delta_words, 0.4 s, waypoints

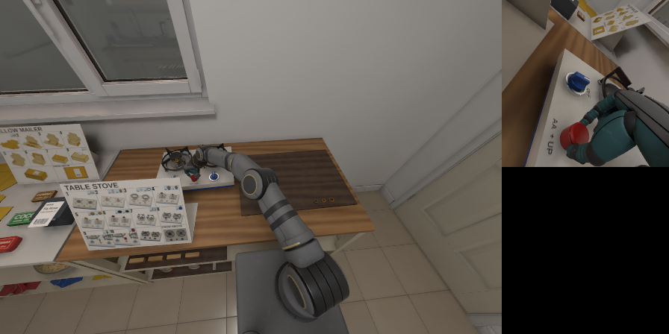R -291 670 521, 0 100 0, -94 0 34, 15, tips 10 20 105, 14 56 105, 6 37 59. Base. Head -6 49. Camera 754, 0 75 66, 100 0 0

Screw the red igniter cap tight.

R up 1 tipaway 0 open 7t499496500i501505500m500500500 B500500500
